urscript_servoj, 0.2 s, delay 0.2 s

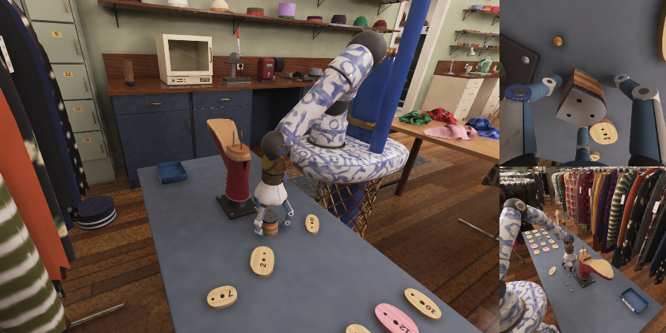R joints -58 53 -40 103 49 43 -99, 475 222 779, 1 0 -100, -1 100 0, 72, tips 0 -44 147, 38 22 146, -38 22 147. Torso joints 508. Base. Camera 803 688 1257, -43 -78 -46, -88 47 4
servoj([-1.0098, 0.9210, -0.6979, 1.7930, 0.8507, 0.7465, -1.7342])
rq_move(126)
set_thumb([0.000, -0.044, 0.147])
set_index([0.038, 0.022, 0.146])
set_middle([-0.038, 0.022, 0.147])
set_torso([0.508])
set_base([0.000, 0.000, 0.0000])

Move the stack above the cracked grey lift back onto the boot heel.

servoj([-1.0121, 0.9187, -0.7009, 1.7957, 0.8528, 0.7465, -1.7355])
rq_move(142)
set_thumb([0.000, -0.039, 0.147])
set_index([0.034, 0.020, 0.146])
set_middle([-0.034, 0.019, 0.147])
